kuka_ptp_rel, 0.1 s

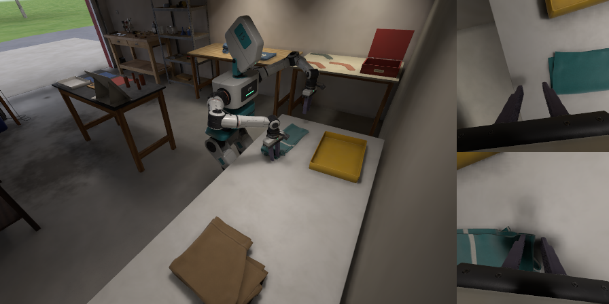R joints 104 54 -111 104 -81 71 -115, 467 -237 17, 5 15 -99, -30 -94 -16, 36. L joints 119 44 -114 98 -70 85 45, 472 237 117, 0 0 -100, -5 -100 0, 46. Torso joints 262. Base. Camera 883 -1229 872, -49 63 -61, 81 58 -5

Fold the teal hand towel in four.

R: PTP_REL {A1 -0.07, A2 -0.36, A3 0.11, A4 -0.05, A5 0.00, A6 -0.08, A7 0.33}
R: GRIP(24.3)
